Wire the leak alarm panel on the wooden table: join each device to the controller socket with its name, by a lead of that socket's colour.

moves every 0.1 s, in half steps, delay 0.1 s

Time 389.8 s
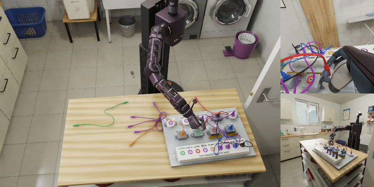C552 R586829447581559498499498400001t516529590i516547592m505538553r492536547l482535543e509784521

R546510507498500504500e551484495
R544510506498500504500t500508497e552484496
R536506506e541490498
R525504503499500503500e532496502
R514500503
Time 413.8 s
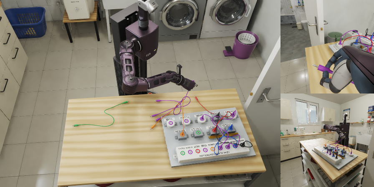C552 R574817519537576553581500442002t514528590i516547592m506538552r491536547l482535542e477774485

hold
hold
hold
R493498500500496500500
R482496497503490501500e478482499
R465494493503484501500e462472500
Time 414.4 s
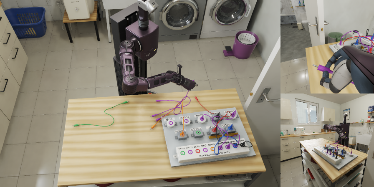C552 R574817519537576553582500443002t514528590i516547592m506538552r491536547l482535542e477774485

R452492490503478501500e452466502
R438492484504472500500e441476503
R433490478506468499500t502509495i502492495e431510502
R427488477506464499500t502511494i502490494
R424490476506462499500t502513493i502488493
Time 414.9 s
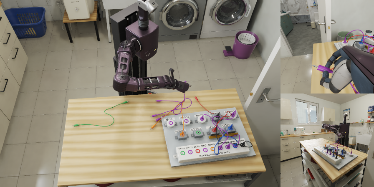C552 R560815515524574563592502462001t514528590i517547592m506538552r491536547l482535542e464770485

R424490472506462499500t502515492i501487492
R424492464506464499500t503516491i503486491
R427492458506466499500t503517490i503485490
R427494451506468499500
R430496447506470499500
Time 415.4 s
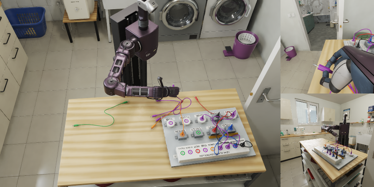C552 R540813506506570571600502491001t514529590i516547591m506538552r491536547l482535542e450779487

R430496444504470500500
R439498451504474500500e496500500
R449498459503478501500e502490499
R463498471503482501500
R476496480500488500500
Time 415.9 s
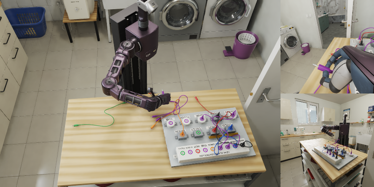C552 R524812494491567574599500512001t514529590i516547591m506538552r491536547l482535542e447781488

R488500491500494500500t502513493i502489493
Rt501507496i501493496
hold
hold
hold
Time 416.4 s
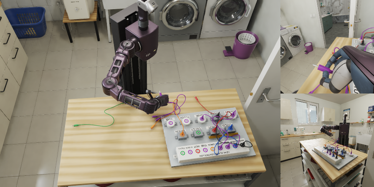C552 R522812492488567574599500516002t514528590i516547591m506538552r491536547l482535542e447780488

B499499500
B495494500
B488485500
B481476500
B474467500
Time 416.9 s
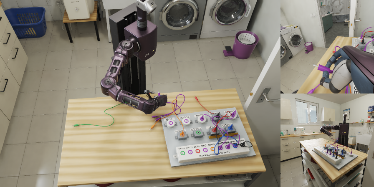C552 R518812491488567574599500516002t514528590i516547591m506538552r491536547l482535542e444780488

R494498501500500500500 B469461500
B464455500
B461451500
B459448500
B458447500
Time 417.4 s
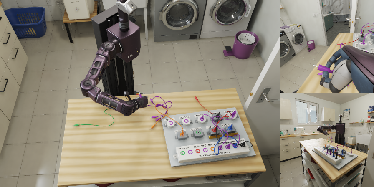C552 R487812489488567574599500516002t514528590i516547591m506538552r491536547l482535542e417780486

B460449500
B461450500
B463453500
B467459500
B473466500
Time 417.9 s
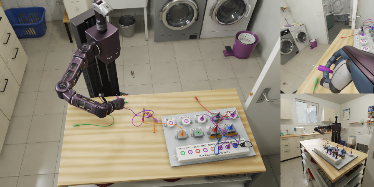C552 R453812486488567574599500516002t514528590i516547591m506538552r491536547l482535542e382780483

R505500504 B479473500
B486482500
B493491500
hold
hold
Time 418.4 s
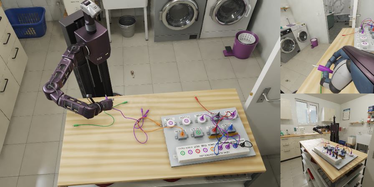C552 R439812486488567574599500516002t514528590i516547591m506538552r491536547l482535542e366780482

hold
hold
hold
hold
hold
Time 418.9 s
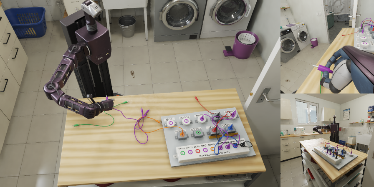C552 R440812485488567574599500516002t514528590i516547591m506538552r491536547l482535542e366780482

hold
B497496500
B490487500
B481475500
B472464500
B466457500
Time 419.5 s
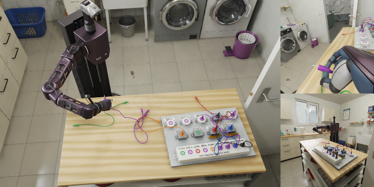C552 R435812485488567574599501516002t514528590i516547591m506538552r491536547l482535542e359780481

Rt503508497 B465455500
B467458500
B472464500
B479474500
B488485500
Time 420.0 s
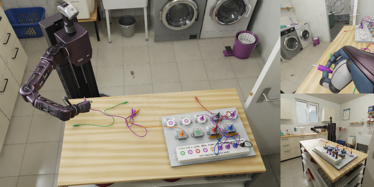C552 R405812483488567574599500516002t515528590i516547591m506538552r491536547l482535542e331780479

hold
hold
hold
hold
hold
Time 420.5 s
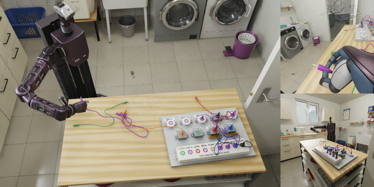C552 R402812483488567574599500516002t515528590i516547591m506538552r491536547l482535542e327780478

hold
hold
hold
hold
hold
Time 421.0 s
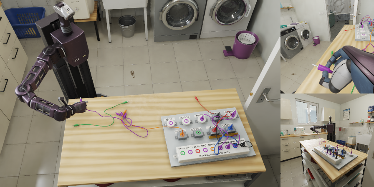C552 R401812482488567574599500516002t515528590i516547591m506538552r491536547l482535542e327780478

B499499500
B495494500
B487484500
B478472500
B470462500
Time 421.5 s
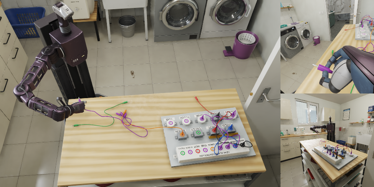C552 R396812482488567574599501516002t515528590i516547591m506538552r491536547l482535542e323780478

B465456500
B463454500
B464456500
Rt502509496i501492496 B469462500
Rt502508496i501493496 B476469500
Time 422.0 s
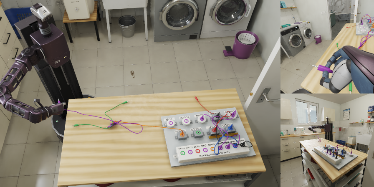C552 R365812480488567574599500516002t515528590i516547591m506538552r491536547l482535542e294780476

B485480500
B493492500
hold
hold
hold
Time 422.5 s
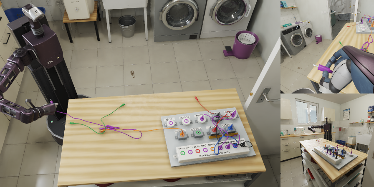C552 R357812480488567574599500516002t515528590i516547591m506538552r491536547l482535542e282780475

hold
hold
hold
hold
hold
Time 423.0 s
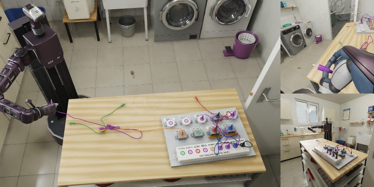C552 R357812479488567574599500516002t515528590i516547591m506538552r491536547l482535542e283780475

hold
hold
R499494503
R499484503e500484500
R501470502e500470500
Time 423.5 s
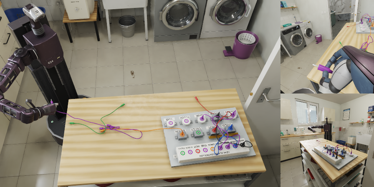C552 R357811479488567574599500516002t515528590i516547591m506538552r491536547l482535542e282780475

R501456502e500456500
R500446504e498452501
R499436503e498446501
R499440503e498448501
R501446502e500448500
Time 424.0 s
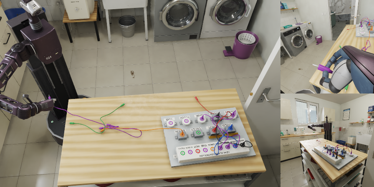C552 R357799479488567574599500516002t515528590i516547591m506538552r491536547l482535542e282770475

R500450504e500450500
R499450503e498450501
R499450503e498450501
R499450503e500450500
R502450503e500450500
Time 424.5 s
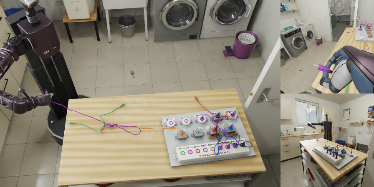C552 R357787479488567574599500516002t515528590i516547592m506538552r491536547l482535542e282757475

R502448503e500452500
R499454503e498456501
R499454503e498454501
R499460503t501508497i502492496e498454501
R500468504t501510495i502490494e500460500
